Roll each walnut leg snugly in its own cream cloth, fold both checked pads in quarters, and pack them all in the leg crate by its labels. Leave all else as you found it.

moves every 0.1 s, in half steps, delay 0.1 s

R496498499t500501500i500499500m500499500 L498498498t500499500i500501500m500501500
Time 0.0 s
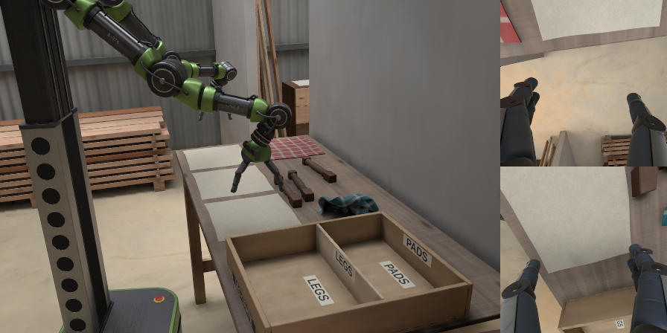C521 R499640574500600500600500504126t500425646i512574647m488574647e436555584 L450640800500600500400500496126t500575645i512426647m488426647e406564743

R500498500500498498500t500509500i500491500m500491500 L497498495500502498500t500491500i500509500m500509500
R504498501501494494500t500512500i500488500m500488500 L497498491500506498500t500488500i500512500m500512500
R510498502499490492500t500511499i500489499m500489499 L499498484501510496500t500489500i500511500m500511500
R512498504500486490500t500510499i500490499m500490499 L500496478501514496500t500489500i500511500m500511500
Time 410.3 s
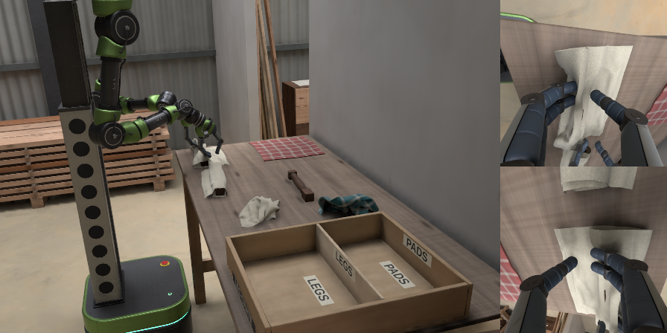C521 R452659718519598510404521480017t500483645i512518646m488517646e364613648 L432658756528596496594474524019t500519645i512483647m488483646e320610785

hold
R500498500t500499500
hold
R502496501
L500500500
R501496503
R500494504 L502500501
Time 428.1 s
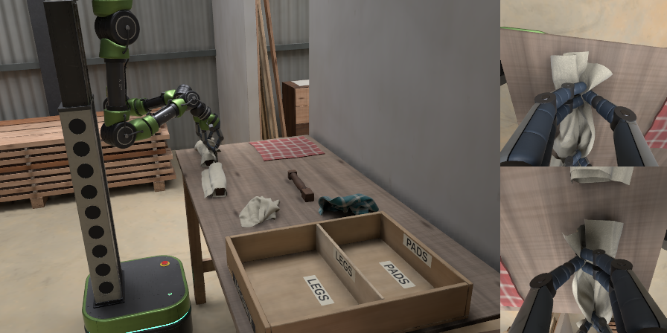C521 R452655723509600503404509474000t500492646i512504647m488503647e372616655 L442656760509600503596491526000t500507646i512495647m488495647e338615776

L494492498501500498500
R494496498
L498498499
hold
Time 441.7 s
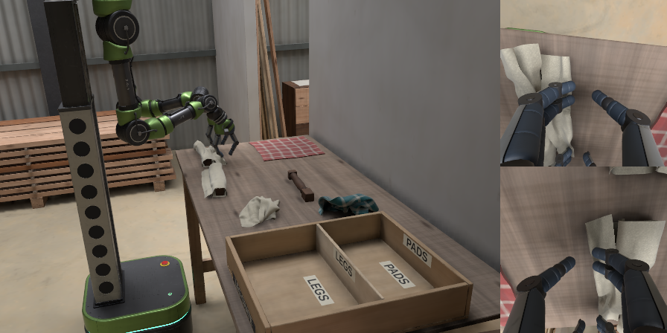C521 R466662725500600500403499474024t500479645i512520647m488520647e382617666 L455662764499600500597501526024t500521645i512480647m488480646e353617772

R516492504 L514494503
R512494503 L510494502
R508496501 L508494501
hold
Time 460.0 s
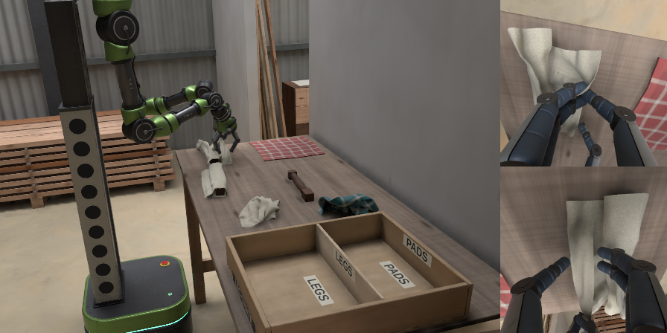C521 R464661733489599508404491473040t500471645i512528647m488528647e387616670 L461653761501600495595500531000t500507646i512497648m488499647e360616771

R496524509 L497498501496502499500
R498526506
R499524504 L498498499496502499500
R506518502
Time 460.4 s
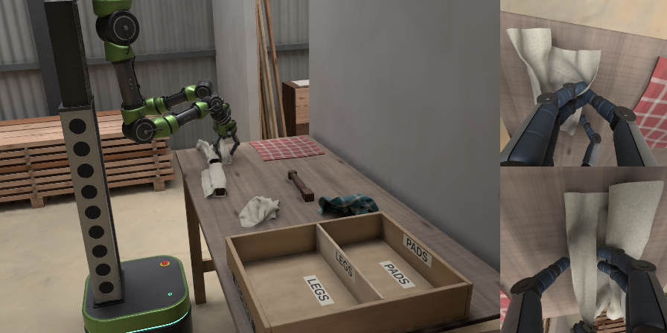C521 R464665735488599509404491473040t500471645i512528647m488528647e387616670 L461653761502600493595500530000t500507646i512497648m488499647e360617771

R512510503
R518504503 L497500501498502499500
R519500501501500498500
R518500499 L497500501496500499500
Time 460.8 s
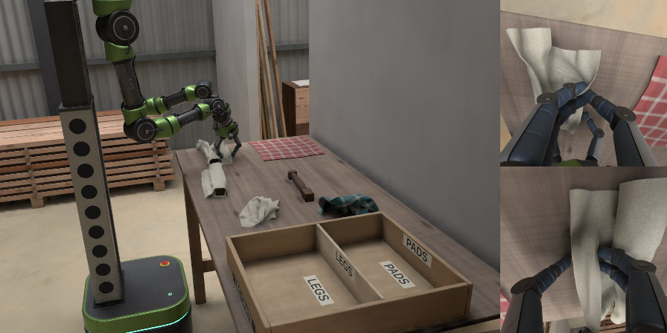C521 R466667735489599509404491473039t500472645i512528647m488528647e388616671 L461653761502600492595500530000t500507646i512497648m488499647e359617771

R514498497t500498501
R512498498501500498500 L498498499498500499500
R507498499
R504498500
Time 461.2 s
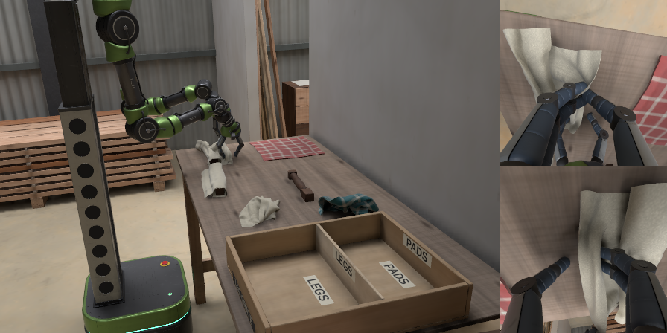C521 R469667735489599509404492473040t500471646i512528647m488528647e390616672 L461653761503599490595500530000t500507646i512497648m488499647e359617771

hold
Rt500499500
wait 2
R499498497501502498500t500505500i500494500m500494500
R500498496
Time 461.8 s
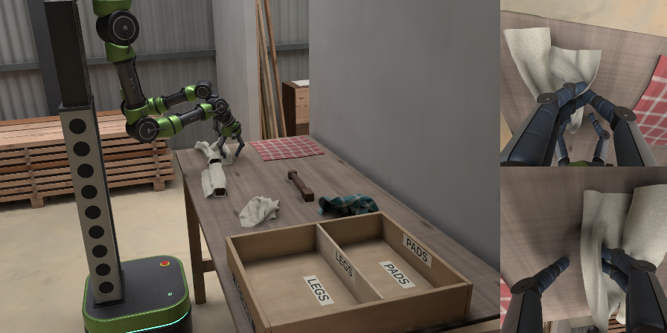C521 R470667735490599510404493473041t500470646i512528647m488528647e390616672 L461653761503599490596500530000t500507646i512497648m488499647e359617771

R501498492499500497500t500506500
R504498491500500496500t500504499i500497499m500497499
R504498489500500496500t500501500m500499500
R505498487500500496500t500501500i500499500
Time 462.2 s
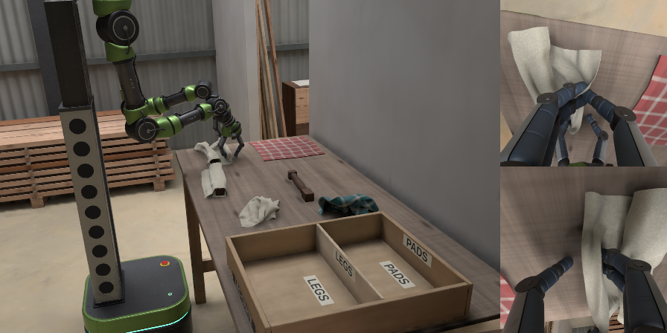C521 R470667734491599509404494473029t500476646i512523647m488523647e389616672 L461653761503599490596500530000t500507646i512497648m488499647e359617771

R505496487498500495500
R505496487497500492500
R505496487
R507496488496502494500
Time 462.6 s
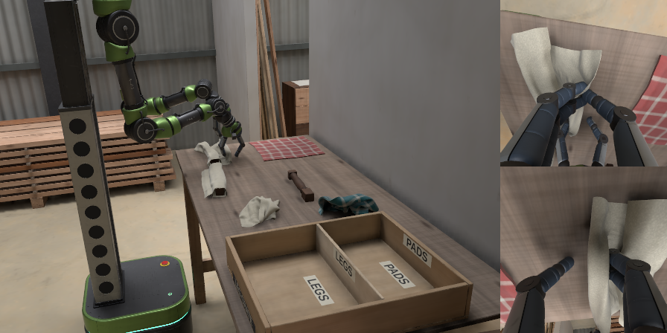C521 R471666732494599509404497473028t500477646i512522647m488523647e388616671 L461653761503599490596500530000t500507646i512497648m488499647e359617771

R507494488496502494500
R506492490496500494500
R506492491495500496500
R507492492494500498500
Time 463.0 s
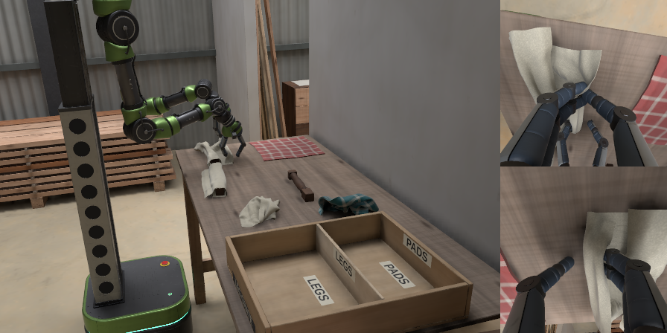C521 R473666730498600507403499474028t500477646i512522647m488523647e388616670 L461653761503599490596500530000t500507646i512497648m488499647e359617771

R507490494494500498500
R507490494494500498500
R504492495
R503494497496500499500
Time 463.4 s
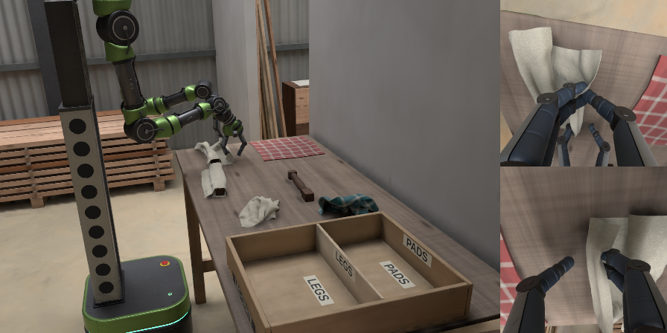C521 R474664729499600504403500474028t500477646i512522647m488523647e389616671 L461653761503599490596500530000t500507646i512497648m488499647e359617771

R501496498
hold
hold
R496498499t500502500i500498500m500497500
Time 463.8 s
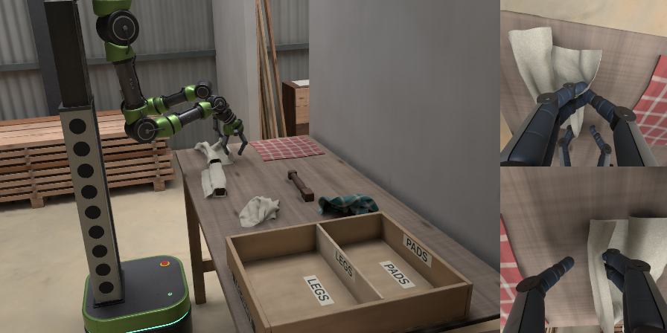C521 R475664728500600502403500474028t500477646i512522647m488523647e389616671 L461653761503599490596500530000t500507646i512497648m488499647e359617771

R496496499t500505500i500495500m500494500
R494494498498500499500t500505500i500495500
R492492499t500505500i500495500m500494500
R492492499t500505500i500495500m500494500
R492492499t500505500i500495500m500494500
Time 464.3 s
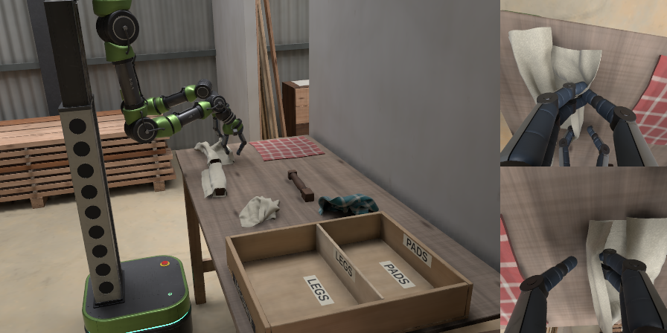C521 R474663728500600501403500474017t500482646i512517647m488517647e389616671 L461653761503599490596500530000t500507646i512497648m488499647e359617771

R493492497498500499500t500505500i500494500m500494500
R493492497t500505500i500494500m500494500
R493494497t500505500i500494500m500494500
Rt500505500i500494500m500494500
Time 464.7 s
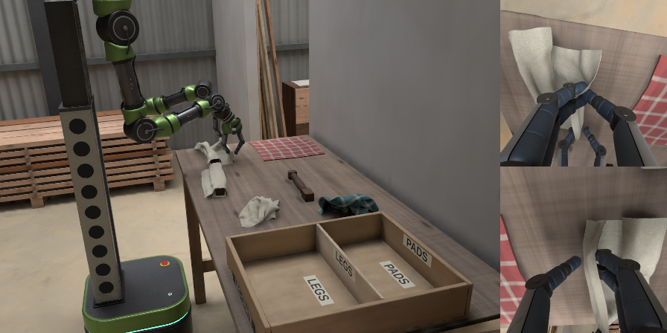C521 R473662728500600500403500474005t500488646i512511647m488510647e388616671 L461653761503599490596500530000t500507646i512497648m488499647e359617771

R496496500t500505500i500494500m500493500
Rt500505500i500494500m500493500
Rt500506500i500494499m500495499
Rt500504498i500496498m500495498
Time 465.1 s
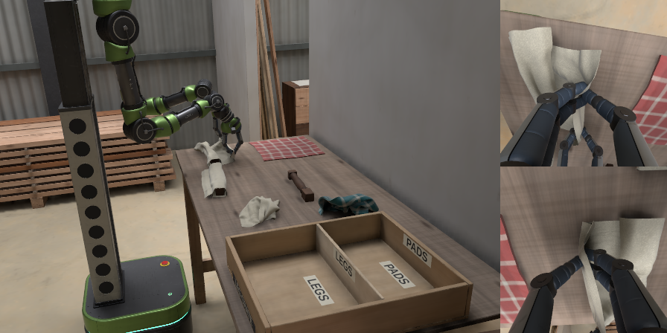C521 R473661728500600500403500474000t500493646i512506648m488504648e388616670 L461653761503599490596500530000t500507646i512497648m488499647e359617771

Rt500509496i500492496m500492496
Rt500510495i500490496m500491496
hold
hold
hold
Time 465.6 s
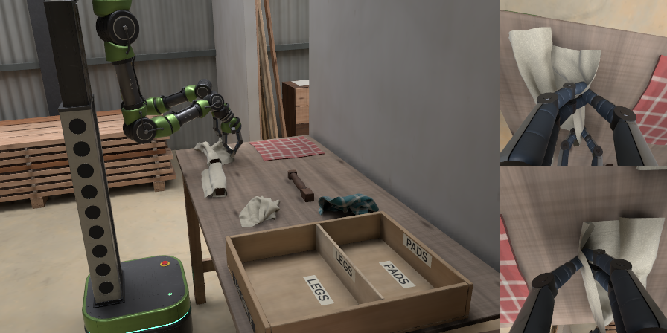C521 R473661728500600500403500474000t500493647i512505648m488503648e388616670 L461653761503599490596500530000t500507646i512497648m488499647e359617771

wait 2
R498498499 L496498499
R496494499 L496496499
R494490498 L494494500
R493488497 L492492499503502499500
R492486499 L488490497
R490484498 L486488497503502499500
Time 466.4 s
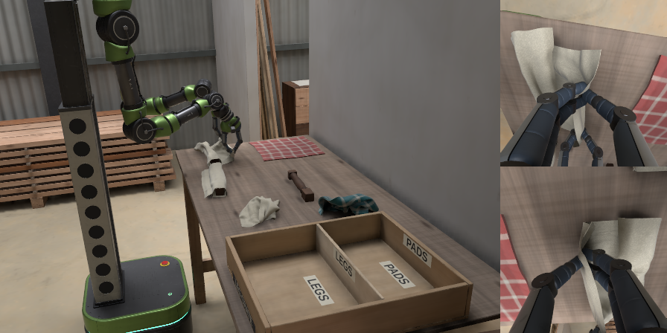C521 R472660728500600500403500474000t500493647i512505648m488503648e388616670 L460653761503600490596500529000t500507646i512497648m488499647e358617771

R488480497 L484486496503502499500
R486478497501500498500 L483486495504502500500
R484478496 L481486494
R483480495 L481488494504502500500
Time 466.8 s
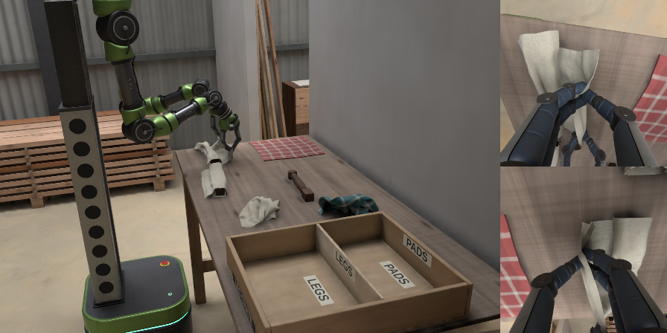C521 R471657727500600500403501474000t500493647i512505648m488503648e387617670 L458651761503600492596499528000t500507646i512497648m488499647e356617772

R483480495499500497500 L481488494
R483480495 L481488494
R481482494 L481488494
R479482494 L481490494501502498500
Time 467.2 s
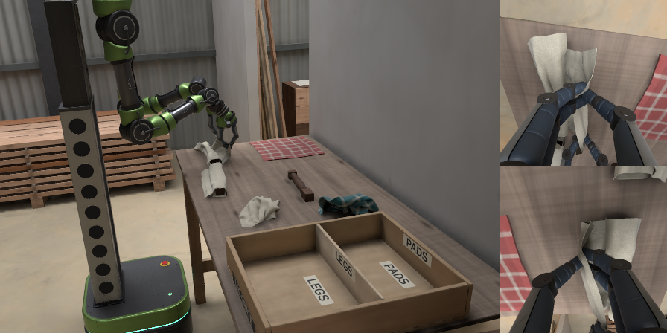C521 R468654727502600500403502474000t500493647i512505648m488503648e385617668 L455649760503600494596498527000t500507646i512497648m488499647e354617772

R479484494501500498500 L479490494
R477484493 L479490494503502499500
R476484495 L479488494
R476484495 L479490494503500499500
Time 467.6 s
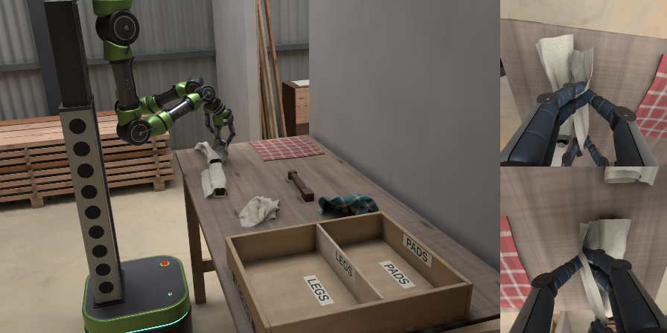C521 R465651726503600500404503474000t500493647i512505648m488503648e383617666 L452647759504600495596497526000t500507646i512497648m488499647e351617772

R477486493 L478492496503500499500
R477488493501500498500 L477492493
R474488494 L477490493503500499500
R474488494 L477492493503500499500
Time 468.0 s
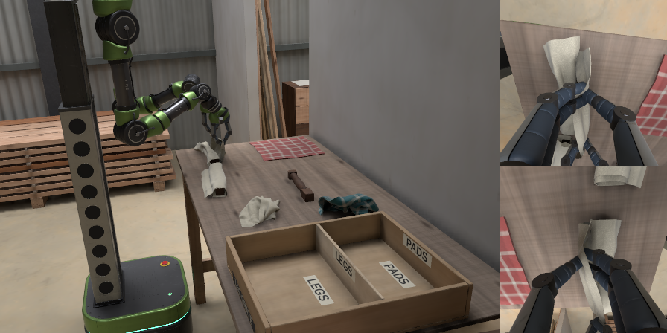C521 R461649725503600501403503474000t500493647i512505648m488503648e380617664 L449646758505600496596497526000t500507646i512497648m488499647e349617773

R474488494501500498500 L478490496
R477488493 L481490494503500499500
R481488494501500498500 L486488497
R484488496 L489488496
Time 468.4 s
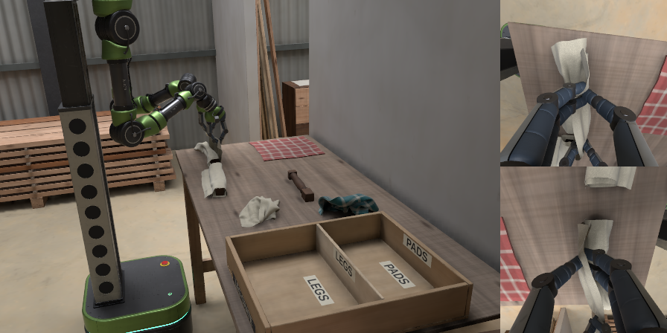C521 R457647724504600501404505474000t500493646i512505648m488503648e378617662 L445644757505600498596496526000t500507646i512497648m488499647e346617774

R488486497 L493486497
R490486498 L494486498
R493486497 L496488499
L496490499
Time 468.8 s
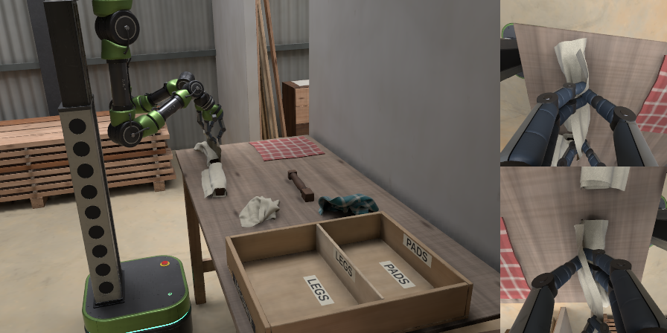C521 R455645723505600501404505474000t500493646i512505648m488503648e377617661 L444642757505600498596495526000t500507646i512497648m488499647e346616774

R496492499
hold
hold
hold
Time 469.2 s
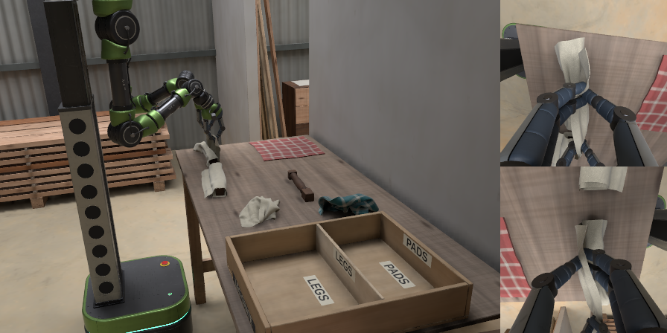C521 R455644723505600501404505474000t500493646i512505648m488503648e377617661 L444641757505600498596495526000t500507646i512497648m488499647e346616774

hold
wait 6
R498498499 L496496499
R498496499 L496494499
R498494499 L496490499503500499500
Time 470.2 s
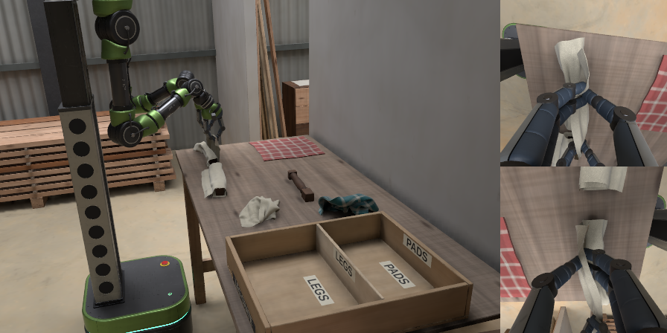C521 R455644723505600501404505474000t500493646i512505648m488503648e377617661 L444641757505600498596495526000t500507646i512497648m488499647e346616774

R498494499 L496490499
R498494499 L497490497
R496494500 L497490497502500501500
R496494500 L497488497504500501500
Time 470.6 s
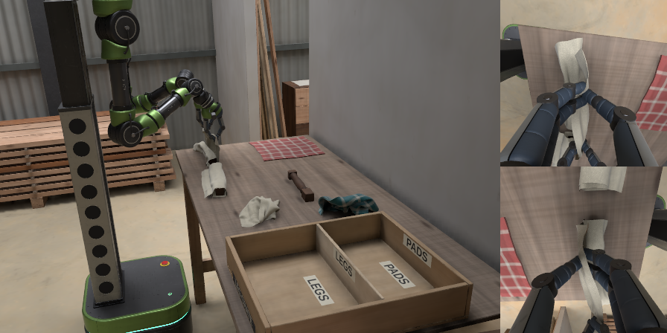C521 R455643723505600501404505474000t500493646i512505648m488503648e377617661 L444640757506600499596495526000t500507646i512497648m488499647e346617774

R496494499 L496488499
R498494499 L496490499
L496492499502500501500
R498496499 L496494499
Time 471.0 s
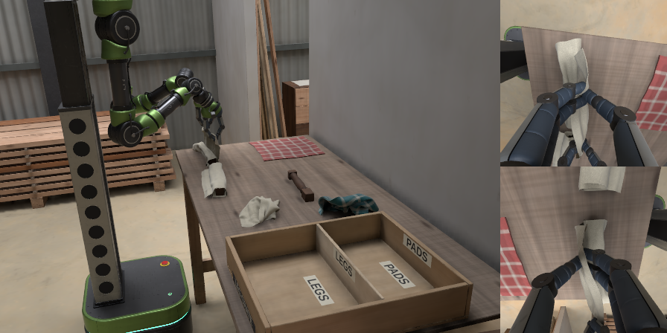C521 R455642723505600501404505474000t500493646i512505648m488503648e377617661 L443638756505600501596495526000t500507646i512497648m488499647e347617774

L496494499
hold
hold
hold
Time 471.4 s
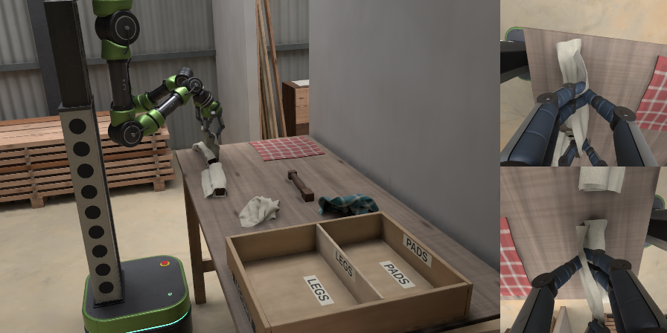C521 R455642723505600501404505474000t500493646i512505648m488503648e377617661 L443638756505600501596495526000t500507646i512497648m488499647e347617774

L498500499
hold
R496498500501500498500 L496500499501500498500
R494500500 L493500497
R490500498501500496500 L489500496500500496500
R488502497501500496500 L485502494500500496500
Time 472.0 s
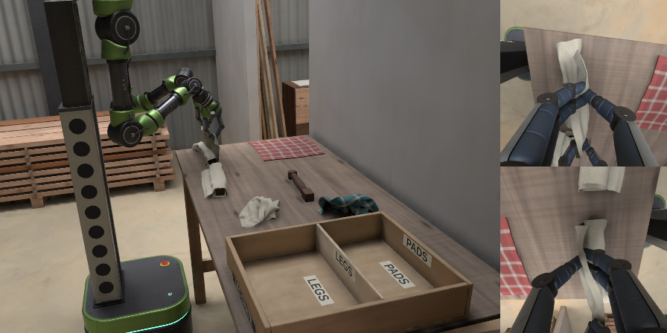C521 R454642723505600502404506474000t500493646i512505648m488503648e377617661 L443638756505600501596495526000t500507646i512497648m488499647e347617774

R484502496500500494500 L483502495499500493500
R481504494501500492500 L478504496499500491500
R478506496501500492500 L474506494499500491500
R476508495504500491500 L470510490500500489500
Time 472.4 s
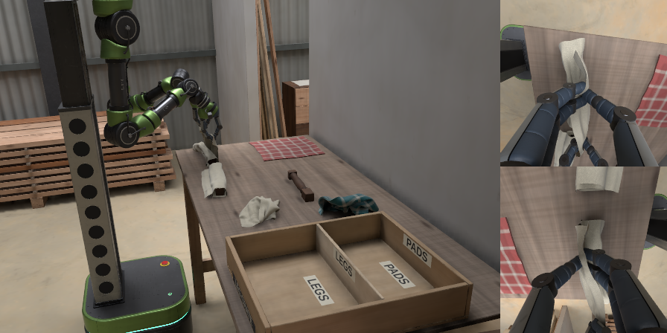C521 R452643722509600502404509474000t500493646i512505648m488503648e374616658 L440638755509600501596491526000t500507646i512497648m488499647e343616775

R473510493503500488500 L468512489501500487500
R473510493504500484500 L465512490502500486500
R471512493504500484500 L463512490502500484500
R471512493505500483500 L461514491503500482500
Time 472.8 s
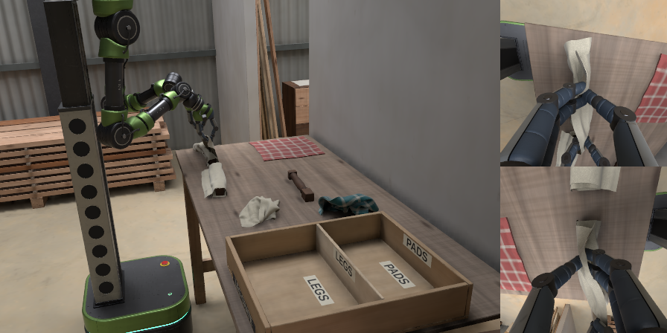C521 R448644722516599504405516474000t500493646i512505648m488503648e370615652 L435640754517599501595484526000t500507646i512497648m488499647e335615780

R471514493505500483500 L463518491503500482500
R471516493505500483500 L464520492505500483500
R473518493505500483500 L467522491505500483500
R475520492504500484500 L469526492504500484500
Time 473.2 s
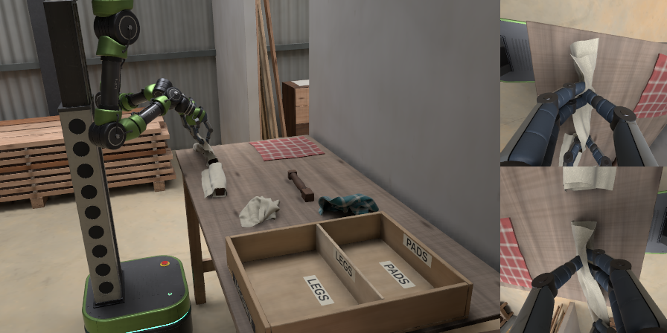C521 R444647720526596507407527475000t500493646i512505648m488503648e366613643 L429643752527596504593473526000t500507646i512497648m488499647e326612787

R475524492504500484500 L471528491504500484500
R477526493504500484500 L473532493504500484500
R478526496506500485500 L477532493504500484500
R483526495505500487500 L481532494503500486500
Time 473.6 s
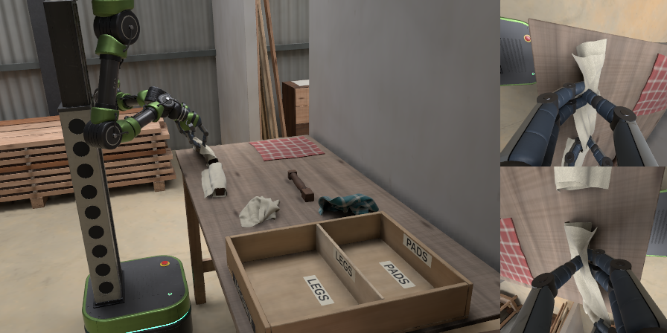C521 R440651719535593509410536476000t500493646i512505648m488503648e365610635 L425648751535593506590464525000t500507646i512497648m488499647e322608796

R484526496503500486500 L483532495503498488500
R487528495503498488500 L484532496503498488500
R490528498503498488500 L486532497503500488500
R493528497504498489500 L490534498503500488500
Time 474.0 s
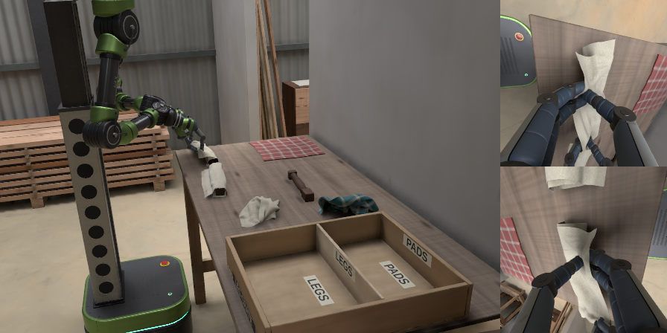C521 R438655719541590511413543476000t500493646i512505648m488503648e366608629 L422654750542590508587457525000t500507646i512497648m488499647e323607802

R496528499504500491500 L494534498
R498526499503500493500 L498532499503500493500
R500526500500500494500 L500530500502500494500
R502524501500500494500 L502530501502500494500
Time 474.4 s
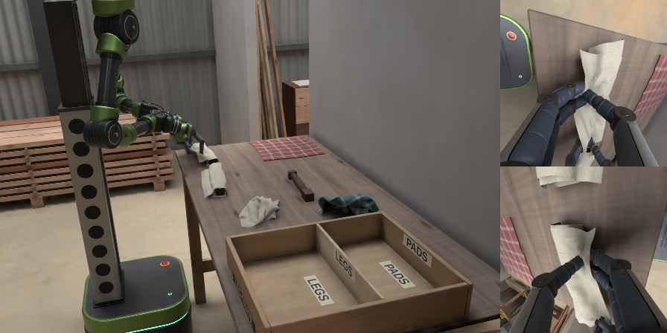C521 R437660719546588513415548477000t500493646i512505648m488503648e368607627 L421659750547588510584452524000t500506646i512497648m488499647e324606805

R504522501 L504526500
R504518501 L506524502
R504514501 L506518502
R504512501 L506514502
